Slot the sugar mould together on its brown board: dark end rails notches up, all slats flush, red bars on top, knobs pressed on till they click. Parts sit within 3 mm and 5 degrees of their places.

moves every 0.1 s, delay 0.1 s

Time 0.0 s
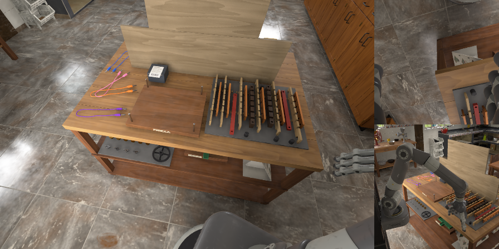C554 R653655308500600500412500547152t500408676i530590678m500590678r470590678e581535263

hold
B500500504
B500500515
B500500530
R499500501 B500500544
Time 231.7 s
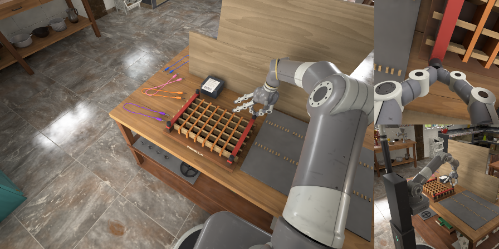C554 R591692409496600502405496532000t500490675i530610669m500507677r470616664e583578320

Ri500509493m500493498r500497502
R500517500i500511492r500500499
Ri500510492r500504497
Ri500509493r500505497
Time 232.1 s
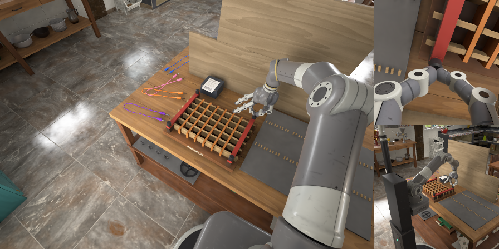C554 R591692409496600502405496532000t500489675i530610669m500507677r470610668e583579321

R500511500t500503499i500509493m500495499r500505497
R500501500t500494500m500505501r500506495
R500492500t500493500i500509493m500508501r500508493
R500483500t500483500m500519501r500509493
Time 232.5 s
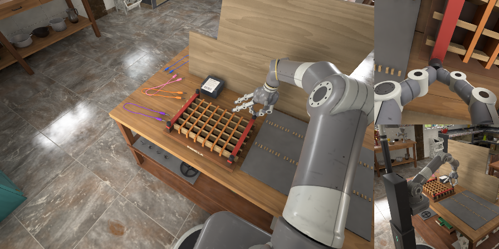C554 R591692408496600501405496532000t500488676i530619662m500508677r470616664e583578320

R499472496t500477501i500504496m500524501
R498465491m500520500
R496464483t500488500i500503497
R493467471i500505496
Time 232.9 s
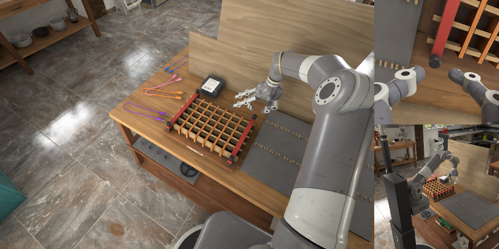C554 R591683407496600502405496532034t500471676i530622659m500528678r470625657e582571315

R490473462
R489478458i500503497
R490483458
R490485461
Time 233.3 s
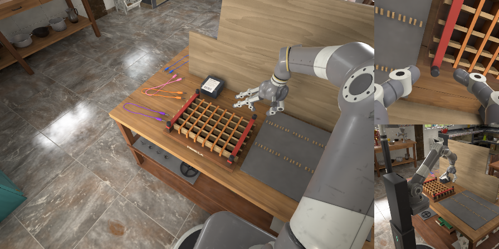C554 R587669391496600502405496532049t500463676i530625657m500535678r470625657e580555302

R493487469
R495491480
R497496489
hold
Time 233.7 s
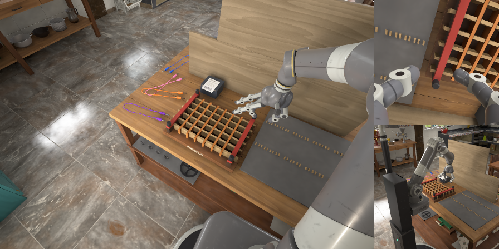C554 R584663378496600502405496532049t500463676i530625656m500535678r470625657e577545291

hold
hold
hold
hold
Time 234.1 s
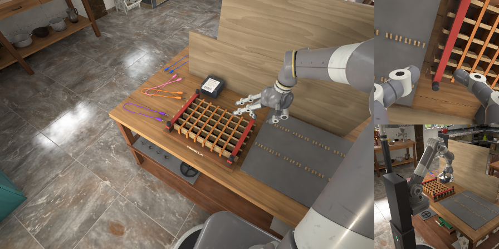C554 R583663376496600502405496532049t500463676i530625656m500535678r470625657e576545290

hold
hold
hold
hold
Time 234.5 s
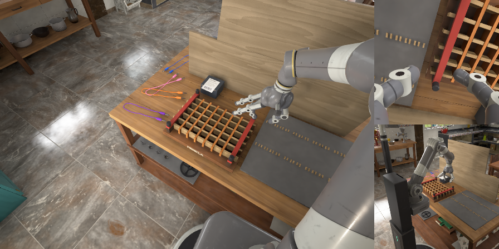C554 R583663376496600501405496532049t500463676i530625656m500535678r470625657e576545290

hold
hold
hold
hold
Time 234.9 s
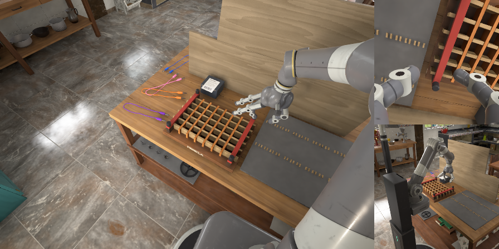C554 R583663376496600501405496532049t500463676i530625656m500535678r470625657e576545290

done
